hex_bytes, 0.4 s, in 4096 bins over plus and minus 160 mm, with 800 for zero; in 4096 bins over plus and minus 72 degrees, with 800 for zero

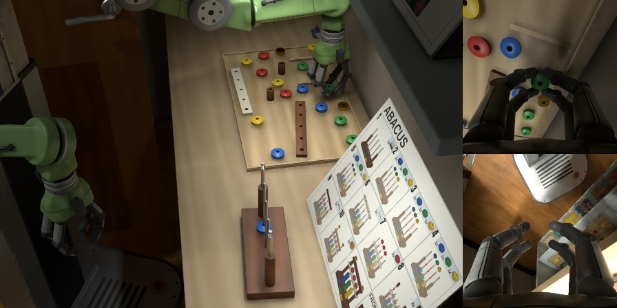R -336 918 801, 0 100 0, 69 0 72, 30, tips 18 -23 146, 18 23 147, -18 23 147, -18 -23 147. L 219 942 1319, 0 100 0, 92 -1 39, 6, tips 20 11 145, 18 -11 145, -18 -8 144, -18 10 145. Base. Camera 982, -2 66 75, 100 4 0

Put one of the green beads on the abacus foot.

8007F9801800800800C2F80080080080080080080080080080080080046F4B65E3800800800FFF800800800800800800800800800800800800800800800
